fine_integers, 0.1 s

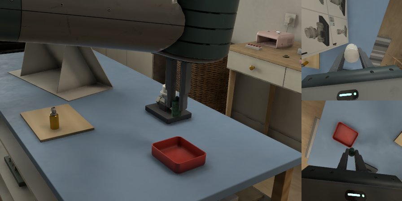R 660 -147 121, 1 0 -100, -35 94 0, 22. L 756 326 198, 0 0 -100, 94 33 0, 49. Camera 138 -801 457, 52 77 -37, 83 -55 3
66011,-14739,12085,-5605,30795,-30,2243,75613,32628,19784,-18110,-25649,-15,4892

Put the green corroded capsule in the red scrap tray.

63065,-19569,9499,-5622,30920,-24,2,75620,32562,19822,-18118,-25648,-18,3910
